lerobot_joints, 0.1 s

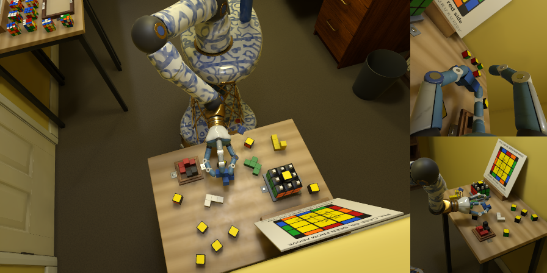R joints 40 65 33 130 -17 -83 28, 607 -32 90, 99 -1 -13, 6 -86 50, 45, tips 0 -31 147, 26 15 146, -27 16 147. Torso joints 510. Camera 899 -56 879, -47 -2 -88, 9 99 -7
{"j1.pos": 39.7, "j2.pos": 64.9, "j3.pos": 33.1, "j4.pos": 130.5, "j5.pos": -16.6, "j6.pos": -82.7, "j7.pos": 27.8, "grip.pos": 32, "thumb_x.pos": 0.0, "thumb_y.pos": -30.7, "thumb_z.pos": 146.7, "index_x.pos": 26.4, "index_y.pos": 15.0, "index_z.pos": 146.4, "middle_x.pos": -27.0, "middle_y.pos": 15.5, "middle_z.pos": 146.7, "t1.pos": 509.6}

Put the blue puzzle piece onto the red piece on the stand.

{"j1.pos": 39.8, "j2.pos": 64.2, "j3.pos": 33.6, "j4.pos": 130.9, "j5.pos": -15.4, "j6.pos": -82.3, "j7.pos": 27.7, "grip.pos": 30, "thumb_x.pos": 0.0, "thumb_y.pos": -28.1, "thumb_z.pos": 146.1, "index_x.pos": 24.4, "index_y.pos": 13.9, "index_z.pos": 145.9, "middle_x.pos": -24.3, "middle_y.pos": 13.5, "middle_z.pos": 146.1, "t1.pos": 509.7}
